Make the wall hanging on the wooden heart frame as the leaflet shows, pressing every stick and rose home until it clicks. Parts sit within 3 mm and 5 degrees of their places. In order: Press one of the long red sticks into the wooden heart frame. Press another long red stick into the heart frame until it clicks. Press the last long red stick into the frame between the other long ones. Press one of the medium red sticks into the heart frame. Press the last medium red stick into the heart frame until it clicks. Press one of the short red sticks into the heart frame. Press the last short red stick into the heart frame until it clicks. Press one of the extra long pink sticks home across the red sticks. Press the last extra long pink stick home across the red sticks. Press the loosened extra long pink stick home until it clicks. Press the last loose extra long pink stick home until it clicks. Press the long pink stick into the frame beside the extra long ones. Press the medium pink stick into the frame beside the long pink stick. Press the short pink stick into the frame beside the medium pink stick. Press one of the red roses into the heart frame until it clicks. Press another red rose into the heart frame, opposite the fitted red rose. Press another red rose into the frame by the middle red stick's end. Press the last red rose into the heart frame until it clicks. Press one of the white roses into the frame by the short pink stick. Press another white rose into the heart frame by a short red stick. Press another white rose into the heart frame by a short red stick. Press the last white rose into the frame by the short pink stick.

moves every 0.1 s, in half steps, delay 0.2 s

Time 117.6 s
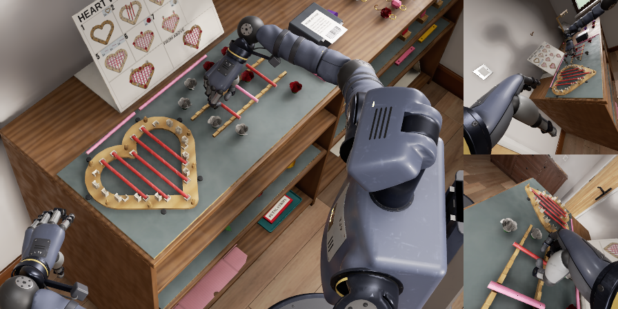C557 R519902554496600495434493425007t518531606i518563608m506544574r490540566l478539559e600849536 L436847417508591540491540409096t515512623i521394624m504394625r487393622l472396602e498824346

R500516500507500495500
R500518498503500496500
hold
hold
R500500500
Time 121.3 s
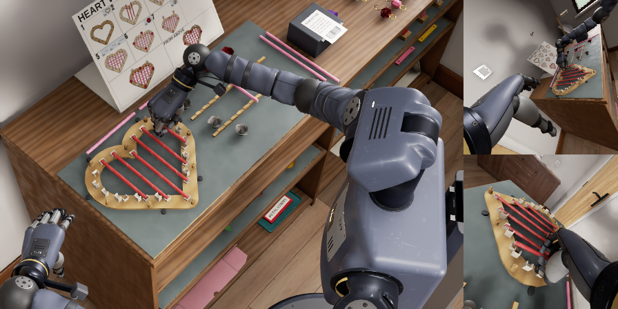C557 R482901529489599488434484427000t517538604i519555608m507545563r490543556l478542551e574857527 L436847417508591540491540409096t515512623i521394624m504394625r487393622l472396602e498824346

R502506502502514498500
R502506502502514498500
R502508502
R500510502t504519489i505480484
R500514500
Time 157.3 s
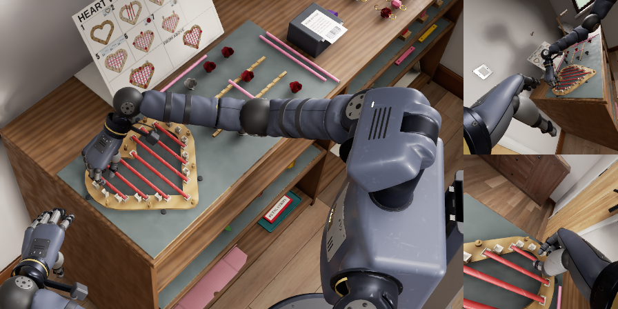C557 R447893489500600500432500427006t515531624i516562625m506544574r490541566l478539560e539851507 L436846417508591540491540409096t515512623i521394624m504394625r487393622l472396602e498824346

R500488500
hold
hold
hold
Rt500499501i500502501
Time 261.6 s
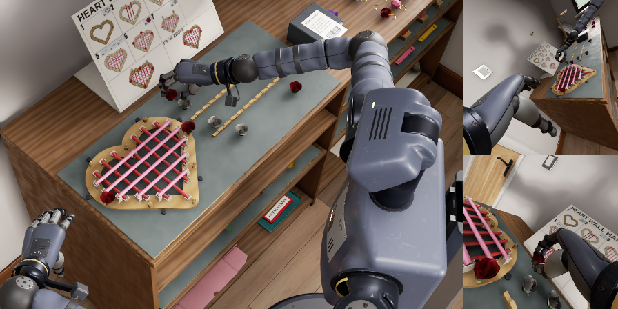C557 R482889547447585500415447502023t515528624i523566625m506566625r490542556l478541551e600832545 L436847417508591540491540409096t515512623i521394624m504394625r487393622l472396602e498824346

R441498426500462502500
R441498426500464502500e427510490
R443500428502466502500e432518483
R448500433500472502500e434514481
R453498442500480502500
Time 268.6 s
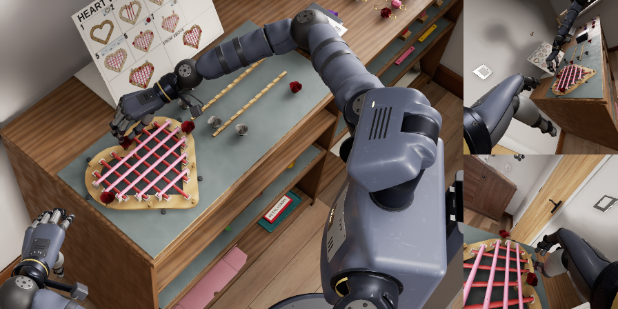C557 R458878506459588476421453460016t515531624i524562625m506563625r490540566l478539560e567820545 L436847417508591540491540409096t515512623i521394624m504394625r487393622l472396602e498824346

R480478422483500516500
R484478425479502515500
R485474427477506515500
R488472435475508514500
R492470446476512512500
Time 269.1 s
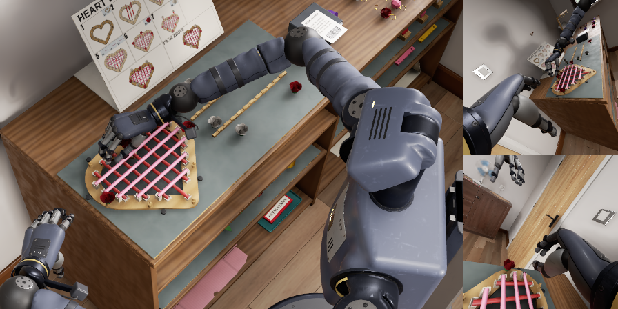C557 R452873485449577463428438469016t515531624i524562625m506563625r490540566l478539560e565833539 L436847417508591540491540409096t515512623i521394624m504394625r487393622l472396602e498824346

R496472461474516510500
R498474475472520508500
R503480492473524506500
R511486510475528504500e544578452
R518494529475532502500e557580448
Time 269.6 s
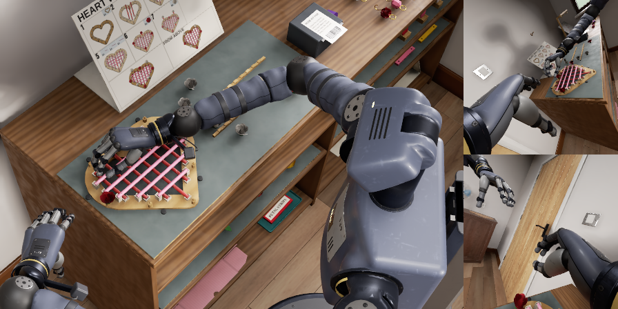C557 R450865474437564455432427492016t515531624i524562625m506563625r490540566l478539560e568847533 L436847417508591540491540409096t515512623i521394624m504394625r487393622l472396602e498824346

R529504549476534498500e565572446
R538514567479538495500e574564445
R552524583483540491500e582558442
R564532595488542488500e588550441
R578540606490544486500
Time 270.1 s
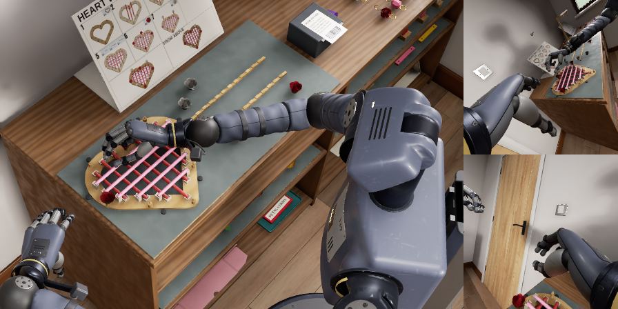C557 R457865487424555465435431532016t515531624i524562625m506563625r490540566l478539560e588868517 L436847417508591540491540409096t515512623i521394624m504394625r487393622l472396602e498824346

R594546612492546485500e597528440
R609548617495548481500e599518437
R623548617499548478500e599508439
R636544615502546476500e597498440
R645540608504544474500e592490444
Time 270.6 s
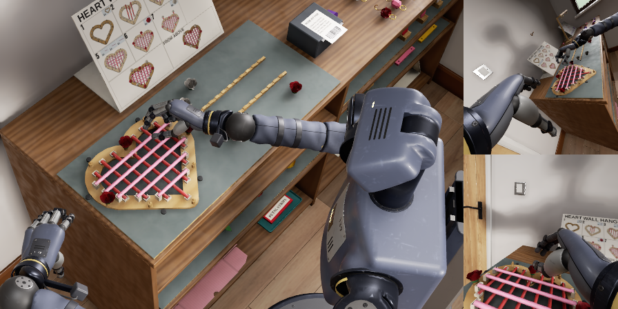C557 R482877517424565493446443562016t515531624i524562625m506563625r490540566l478539560e614874502 L436846417508591540491540409096t515512623i521394624m504394625r487393622l472396602e498824346

R650532599506542473500e588482445
R654522591509540471500e581478448
R653512581509536471500e575472451
R647504568510534473500e568470454
R639496556510530475500e559468459
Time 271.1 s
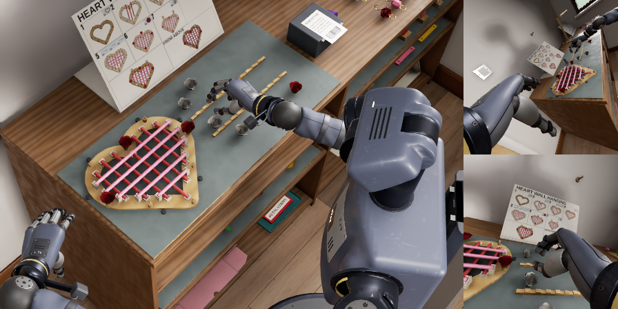C557 R519886543442579519459451577016t515531624i524562625m506563625r490540566l478539560e633870491 L436847417508591540491540409096t515512623i521394624m504394625r487393622l472396602e498824346

R626490546510528475500e550468463
R613486538510524477500e542468468
R597482529509520481500
R581482523507516483500
R564484516506514485500
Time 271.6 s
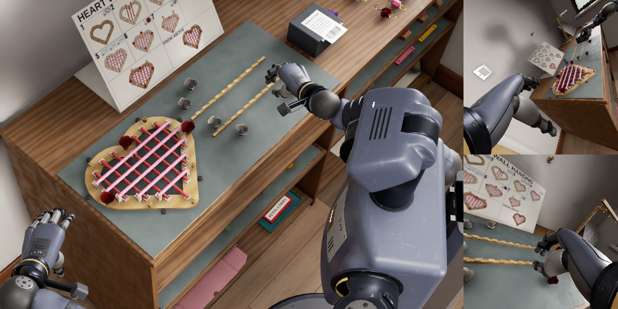C557 R559884559472587540470453583016t515531624i524562625m506563625r490540566l478539560e651859479 L436847417508591540491540409096t515512623i521394624m504394625r487393622l472396602e498824346

R547486511506510489500
R529490507503506494500
R514496502
R504500501
hold
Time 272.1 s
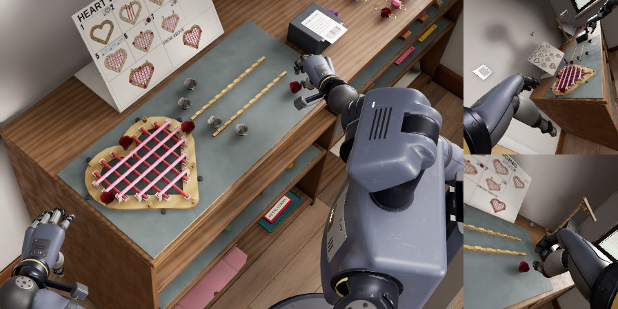C557 R573881563485588545473452583016t515531624i524562625m506563625r490540566l478539560e655855476 L436847417508591540491540409096t515512623i521394624m504394625r487393622l472396602e498824346

hold
R500512502500500498500t500491500i500509500m500509500
R497526506t500488500i500512500m500512500
R495542505m500510500
R493552503
R495540507
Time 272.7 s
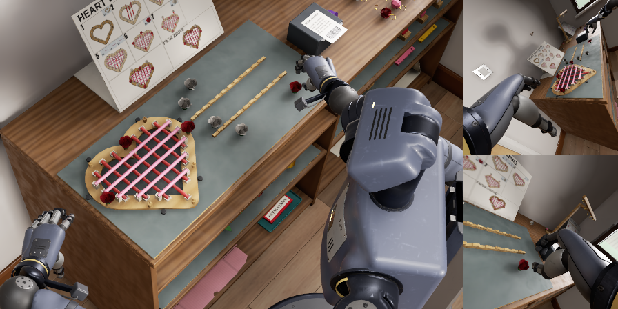C557 R573884564485588545472452583034t515522624i524571625m506572625r490540566l478539560e653858474 L436847417508591540491540409096t515512623i521394624m504394625r487393622l472396602e498824346

R500522512
hold
R501502504
hold
hold
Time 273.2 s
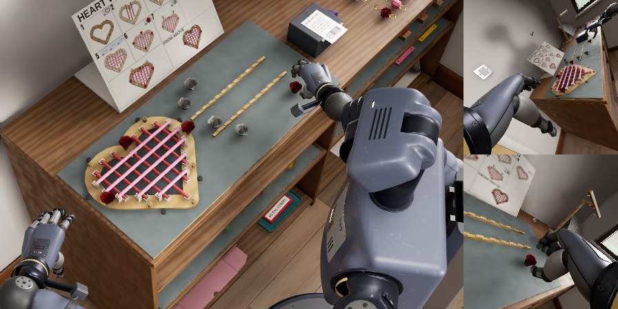C557 R573892566485588545472452583040t515519624i524574625m506574625r490540566l478539560e651860474 L436847417508591540491540409096t515512623i521394624m504394625r487393622l472396602e498824346

hold
R497512506
R496524512
R494528515
R494528515
R496526514
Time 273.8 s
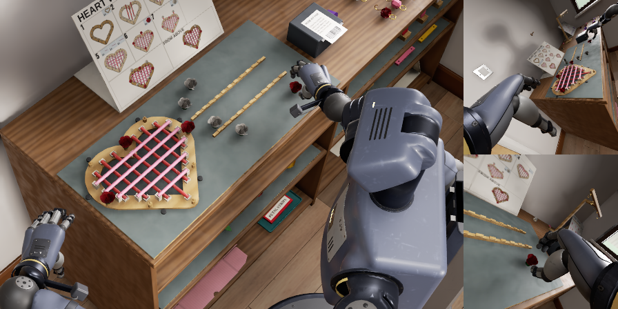C557 R572895567485588545472452583040t515519624i524574625m506574625r490540566l478539560e648862474 L436847417508591540491540409096t515512623i521394624m504394625r487393622l472396602e498824346

R496520510e491508505
R499512506e495504503
Re498502502
hold
hold
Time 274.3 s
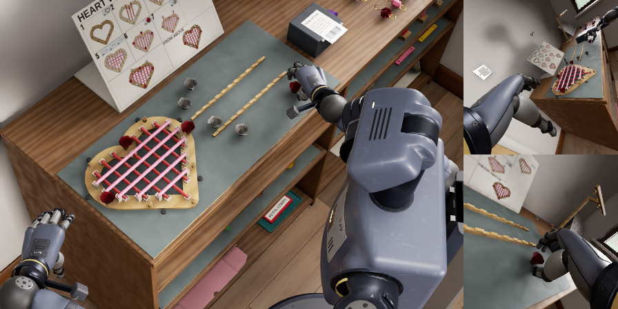C557 R571899570485588545472452583039t515521624i524574625m506574625r490540566l478539560e647864475 L436847417508591540491540409096t515512623i521394624m504394625r487393622l472396602e498824346

R500506502t500503501i500496500m500495500
hold
R500506502t500503500i500496500m500495500
R500502502t500504500i500496500m500495500
R500490502i500496500m500495500
R498472498i500496500m500495500
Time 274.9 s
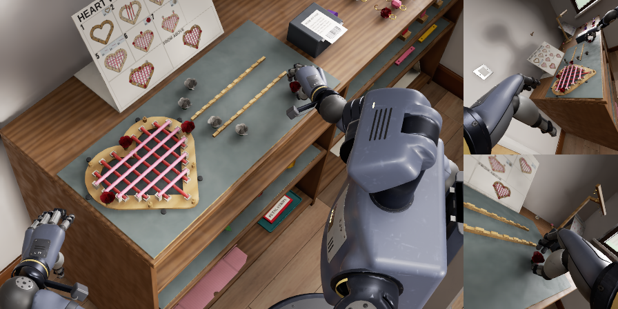C557 R571900570485588545472452583029t515525624i524570625m506569625r490540566l478539560e646864475 L436847417508591540491540409096t515512623i521394624m504394625r487393622l472396602e498824346

R490454484502500500500t499499500i500496500m500495500
R477448468502498500500t500502500i499500500m500499500e508492503
R460460445502496500500t500508498i499499499m500498498r500500499l501500499e499500492
R445480426502494500500t501514497i499497499m500497498r500500497l501500497e497502491
R438494415502494500500t501514497i500495499m500495498e501500504
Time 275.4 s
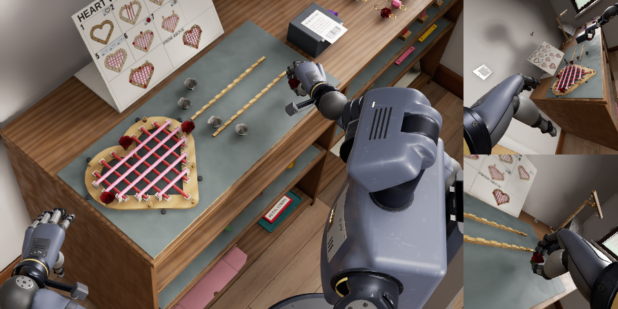C557 R568891566485587546471451583026t515525625i524566625m506565626r490540566l478539560e648863476 L436847417508591540491540409096t515512623i521394624m504394625r487393622l472396602e498824346

R437498413502492502500t501512497i500494499m500494498r500500497l501500497e502496523
R437500413502492502500i499493498m500493497r500500497l501500498e497498534
R439502413502492500500l501500498e486504538
R439502413502492500500r500500497l500500498e472520514
R437502413500492502500e461530504
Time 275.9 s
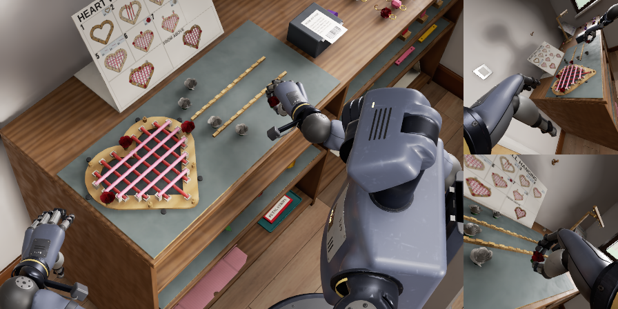C557 R551889543481586547467449580023t516528624i524567625m507565625r490540562l479539556e646863481 L436847417508591540491540409096t515512623i521394624m504394625r487393622l472396602e498824346

R437500413500492502500m499494498r500501497l500500498e455534503
R437500413502492500500e450536496
R437502415502492500500r500501498l500501498e443534501
R437502413502492500500e439534499
R439502413502492500500e435534504
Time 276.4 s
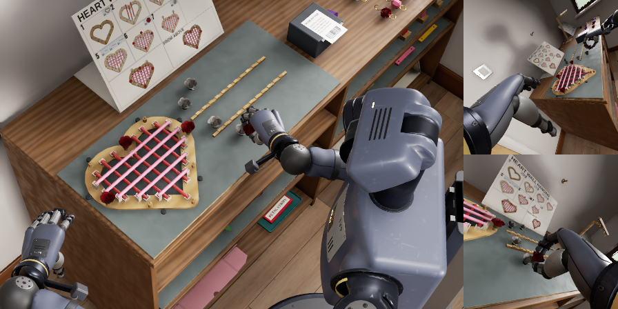C557 R534889519477585547462447576023t516528624i523566625m506565625r490541558l479540553e634872480 L436847417508591540491540409096t515512623i521394624m504394625r487393622l472396602e498824346

R439502413500492502500t500512497i500494499r500501499l500501499e427532511
R437500415500492502500e422528508
R437500415502492500500e416526505
R438502415502492500500r499501499l500501499e413522502
R442502418500492500500e416518493
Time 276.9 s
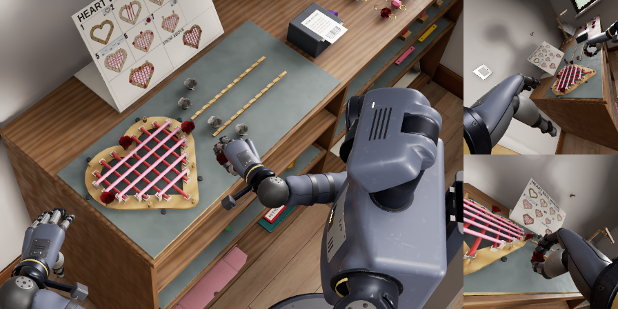C557 R517889496473584547458445572023t515528624i524566625m506565625r490542557l478541551e613880481 L436847417508591540491540409096t515512623i521394624m504394625r487393622l472396602e498824346

R447500425500494500500e430514471
R454500434500496500500e446510459
R472508459
R490514486
R500514500
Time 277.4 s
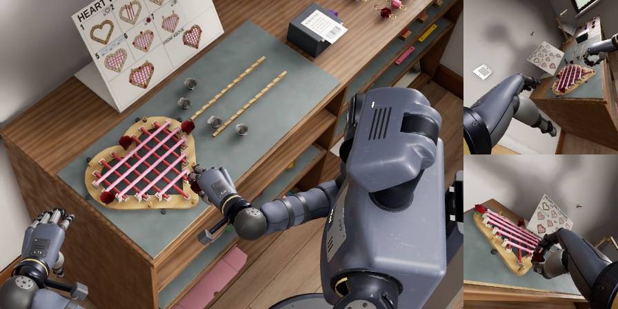C557 R503890478471583547455444569023t515528624i524566625m506565625r489543556l478542551e598884476 L436847417508591540491540409096t515512623i521394624m504394625r487393622l472396602e498824346

hold
hold
hold
R502504502
R503508505
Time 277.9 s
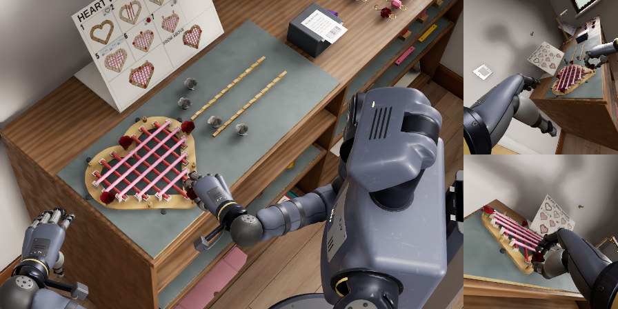C557 R502892476470583547454445569023t515528624i524566625m506565625r489543556l478542551e597884475 L436847417508591540491540409096t515512623i521394624m504394625r487393622l472396602e498824346

R502512502
R500514500
R500512500
R500510500
hold
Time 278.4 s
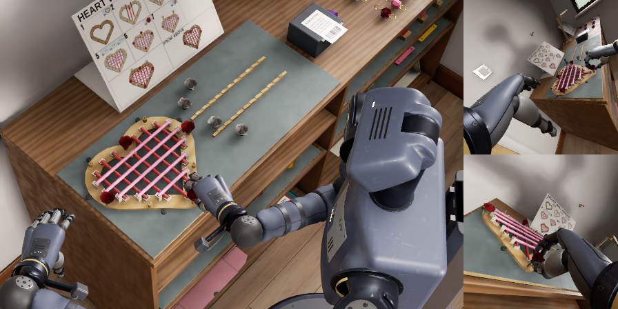C557 R502895477470583547454445570023t515528624i524566625m506565625r489543556l478542551e598884476 L436847417508591540491540409096t515512623i521394624m504394625r487393622l472396602e498824346

hold
hold
Rt501509498i499495499m500496499
Rt500503500i500498500m500499500
Rt500499500i500501500m500501500
Rt500498500i500502500m500502500
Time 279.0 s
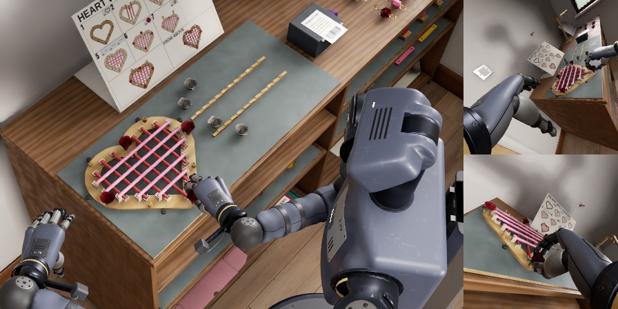C557 R503895476470583547454444569024t515528624i524567625m506565625r489543556l478542551e598884476 L436847417508591540491540409096t515512623i521394624m504394625r487393622l472396602e498824346

Rt500497500i500504500m500503500
hold
Ri500501500
Rm500501500r500500503l501498503
Rm500501500r500499504l500499503
R502498500m500501500r500498507l501498506
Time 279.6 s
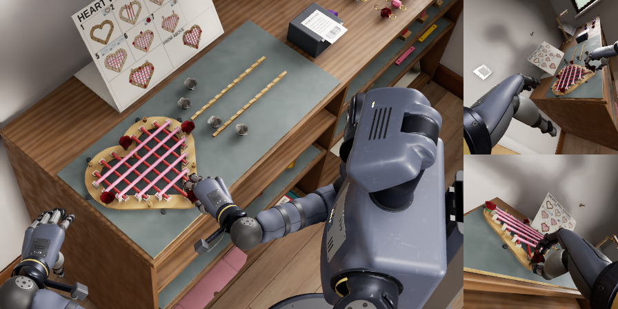C557 R502896477470583547454445570030t515524625i524570626m506569625r489543556l478542551e598884476 L436847417508591540491540409096t515512623i521394624m504394625r487393622l472396602e498824346

R502496498498500500500t500499500r500499504l500499504
R505490493491498494500r500501504
R508484485483500489500r500500502l500500502
R511482481478500486500r500500502
R511486481478500486500l501500502
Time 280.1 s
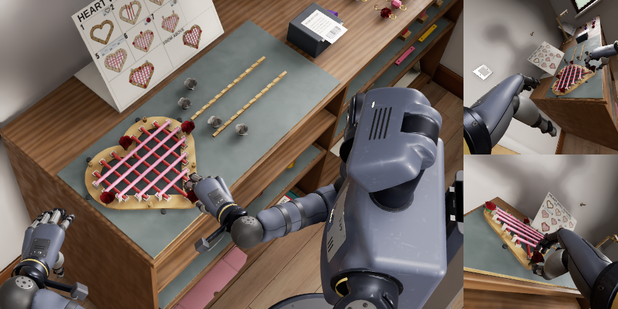C557 R503894475472586543452449572032t515523625i524570626m506570625r490541563l478540557e598884474 L436847417508591540491540409096t515512623i521394624m504394625r487393622l472396602e498824346

R508496487487500490500r500500501
R505506495r500499501
R502514498l500499501
R500518500r500499501
R500522500
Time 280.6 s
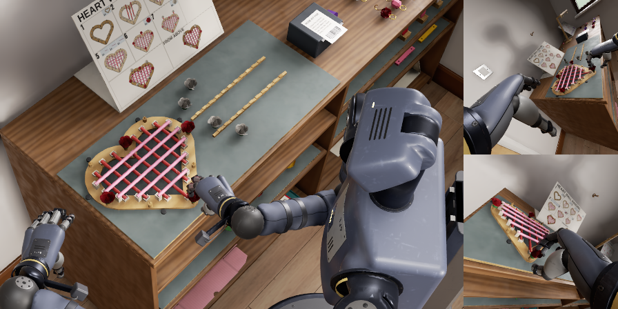C557 R506893472479592532449462577032t515523625i524570626m506570625r490541565l479540559e598884470 L436847417508591540491540409096t515512623i521394624m504394625r487393622l472396602e498824346

R500526500
R500528502i499499500m501499501
R500528502
Rm501498502
hold
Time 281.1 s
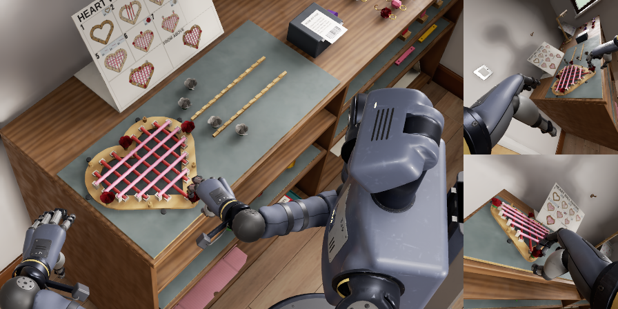C557 R506894472478591534450459577033t515523625i524571626m506572624r490540566l478539560e599884470 L437846416508591540491540409096t515512623i521394624m504394625r487393622l472396602e498824346

Ri499497499
Rm501497503
Rt500496500i499501500m502501503
R498512502i499502500
R499500504m501502503e493500505
R501490516494500497500i500502500
R511484530498502500500m500503502
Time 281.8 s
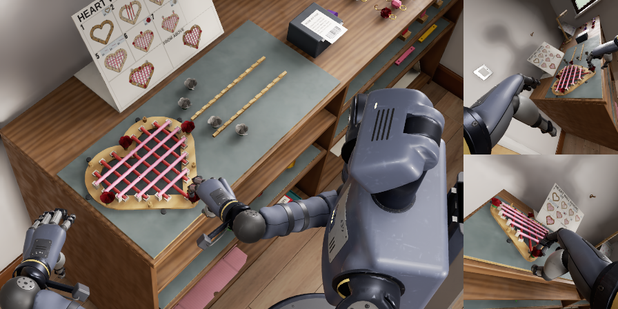C557 R506893471479592534450460577037t514520625i523573625m507572625r490540566l478539560e598884470 L437846417508591540491540409096t515512623i521394624m504394625r487393622l472396602e498824346

R530484553502508500500m500502499
R543490576504512501500m499501498
R549496589504514503500m499500498e548488552
R548500595506514503500
R548502595506514503500
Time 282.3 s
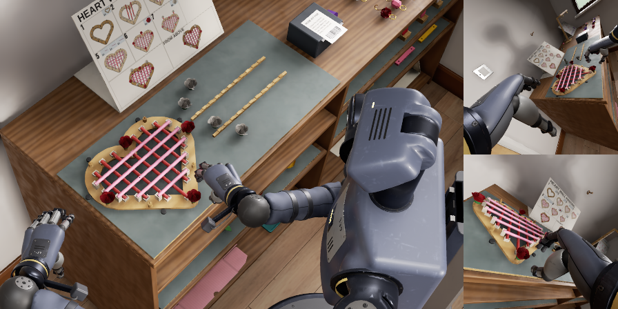C557 R511891482481592535453460579040t514519625i523574625m507575626r490540566l478539560e603883476 L436846417508591540491540409096t515512623i521394624m504394625r487393622l472396602e498824346

R550500593506514503500
R552498593506514503500e553472549
R550498593506514501500e551470549
R548498593506514501500e550466542
R545500586506512503500e547466536
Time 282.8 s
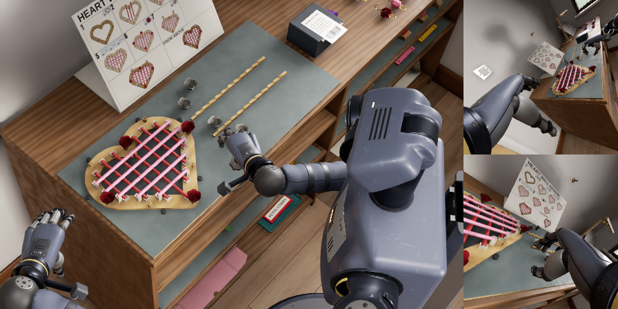C557 R526890510483589542466455583040t514519625i523574625m506574625r490540566l478539560e621876492 L436847417508591540491540409096t515512623i521394624m504394625r487393622l472396602e498824346

R531506560504508503500e532476525
R513510532
R502508514
R499506506
hold
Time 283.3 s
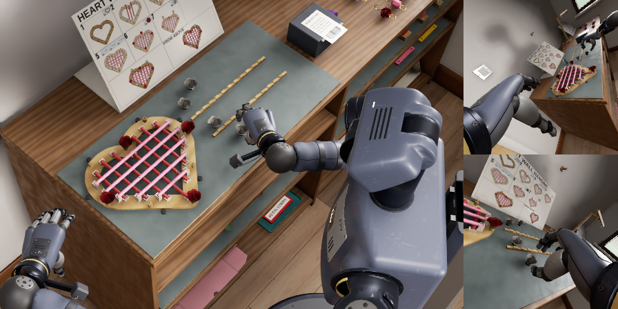C557 R534891527485588545473452583040t514519625i523574625m506574625r490540566l478539560e628870498 L436847417508591540491540409096t515512623i521394624m504394625r487393622l472396602e498824346

hold
hold
R499510506
R498522514
R497530518
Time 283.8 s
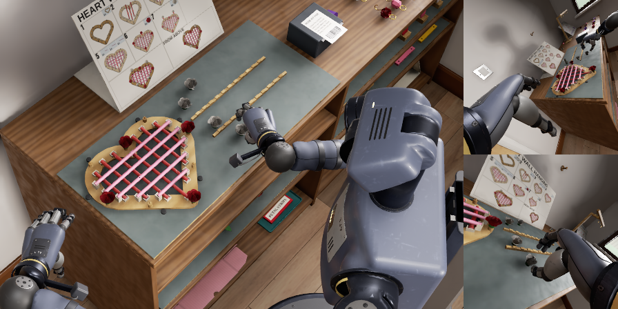C557 R534893528485588546473452583040t514519625i523574625m506574625r490540566l478539560e628870498 L436847417508591540491540409096t515512623i521394624m504394625r487393622l472396602e498824346

R496530515
R496526514
R496520512
R499512508
hold
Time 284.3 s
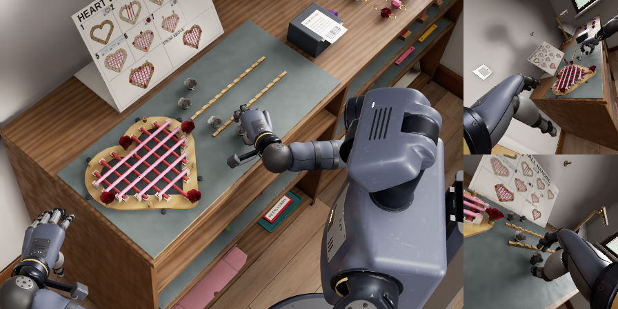C557 R533899532485588546473452583039t514521624i523574625m506574625r490540566l478539560e628870498 L436847417508591540491540409096t515512623i521394624m504394625r487393622l472396602e498824346

Rt501498500
Rt501497500
Rt501502500i500496500m500496500
R500506502t500503501i500495500m500495500
R500508502i500495500
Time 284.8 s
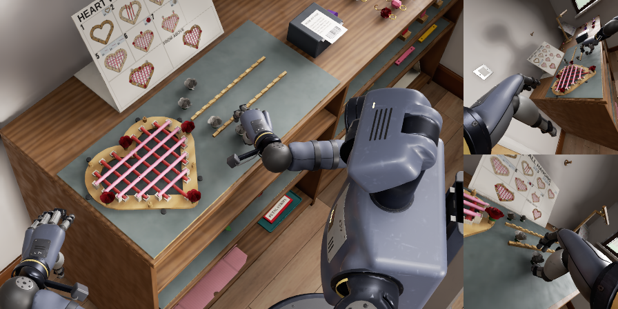C557 R533900532485588545473452584037t515522624i523574625m506574625r490540566l478539560e628870498 L436847417508591540491540409096t515512623i521394624m504394625r487393622l472396602e498824346

Rt500502501i500495500m500495500
R500502502t500503500i500495500m500495500
R500490502t500503500i500495500m500495500
R498476500t500502499i500499499m500499499e494496509
R489458490502500500500t501508498i500498499m500498499r500501498l501501498e486502510
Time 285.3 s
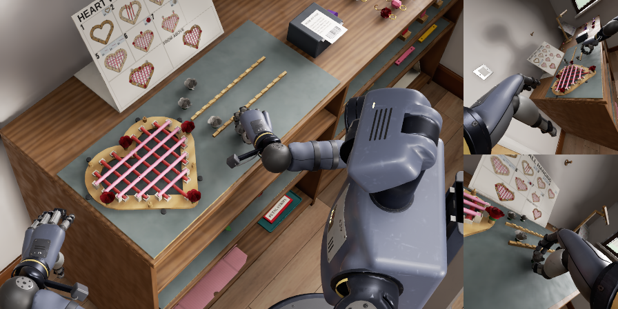C557 R533899532485588545473452583026t515526625i524567626m506567626r490540566l478539560e628870498 L436847417508591540491540409096t515512623i521394624m504394625r487393622l472396602e498824346

R477450478502498500500t501513496i499496498m500497498r500500497
R458460459504494501500i499495499m500495498l501501497
R440478442506490501500i499494499m500494498r500500497
R429492434506490503500r500500497l501500498
R428498432506490503500t501510498l501500498e429530473
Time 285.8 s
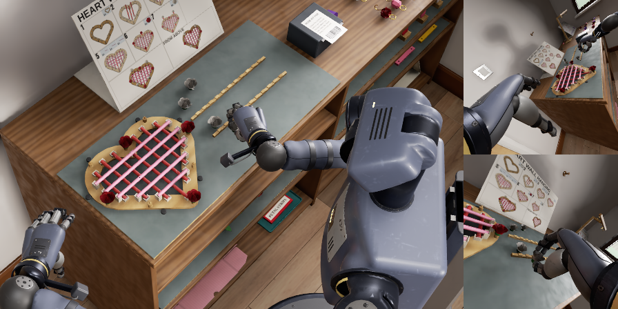C557 R524890524483586547470450581023t515529623i523567625m506567625r490540563l479540557e619874497 L436847417508591540491540409096t515512623i521394624m504394625r487393622l472396602e498824346

R430500432506490503500r500500497l500500498e431524475
R433500437506490503500
R440502444504492503500t501511497r500501497l500500498
R449502451502494502500
R470508471r500501498l500501498
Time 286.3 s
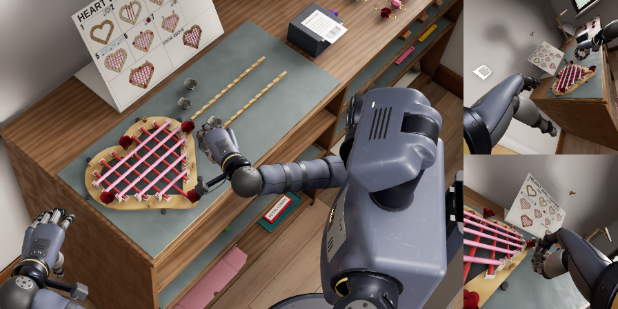C557 R507889509477584550465445576023t515528624i523567625m506567625r490540560l479540554e604880491 L436847417508591540491540409096t515512623i521394624m504394625r487393622l472396602e498824346

R489514490
R500512500500500500500
R502506500r500501499l500501499
hold
hold
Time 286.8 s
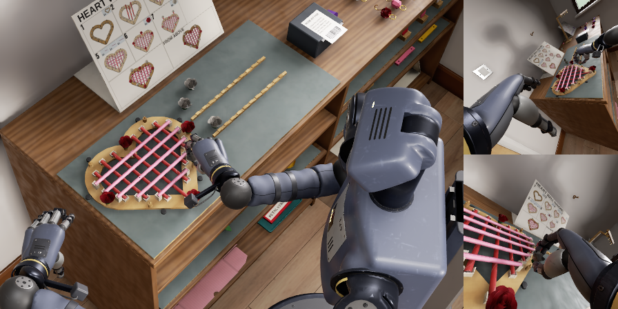C557 R502892503476583550464444575023t515528624i523567625m506567625r490541557l478541552e598882486 L436847417508591540491540409096t515512623i521394624m504394625r487393622l472396602e498824346

Rr500501499
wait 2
R500504500
R498510500
R498514500
R500516500
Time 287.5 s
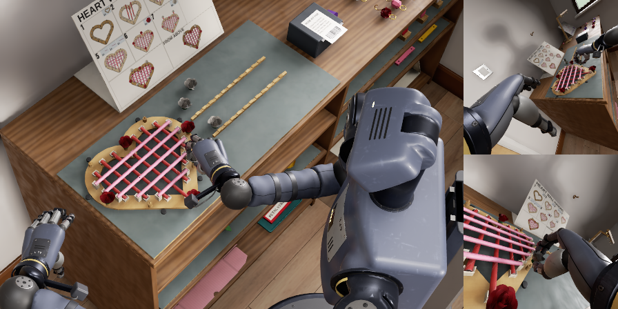C557 R502893503476583550464445575023t515528624i523567625m506567625r490543556l478542551e598882486 L436847417508591540491540409096t515512623i521394624m504394625r487393622l472396602e498824346

R502514500
R502510500
hold
hold
hold
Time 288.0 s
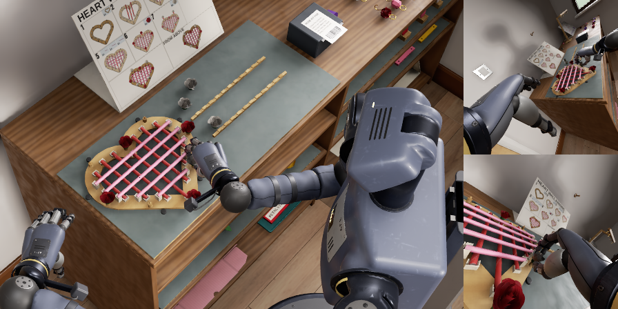C557 R502896503476583550464444575023t515528624i523567625m506567625r490543556l478542551e599882486 L436847417508591540491540409096t515512623i521394624m504394625r487393622l472396602e498824346

Rt500505499i500497499m500497499
Rt501500500i500499500m500499500
Rt500498500i500502500m500502500
Rt500498500i500503500m500503500
hold
Rt500499500
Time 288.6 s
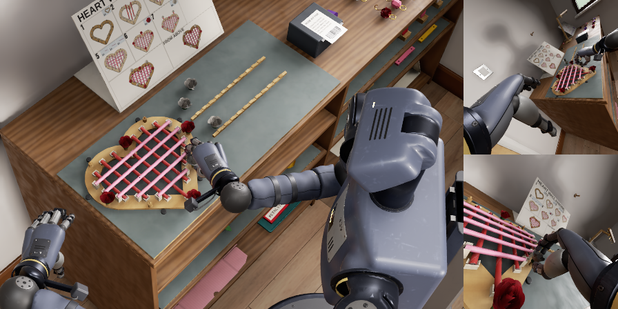C557 R502896503476583550464444575027t515526624i524568626m506568625r490543556l478542551e599882486 L436847417508591540491540409096t515512623i521394624m504394625r487393622l472396602e498824346

Rt500499500r500499502l500499501
R500498500t500498500r500499504l501497503
R501492494494500497500r500497505l501498505
R504486488485500494500r500499506
R509482483479500491500l500500502
R511482480478500488500r500501503l500500502e487502490
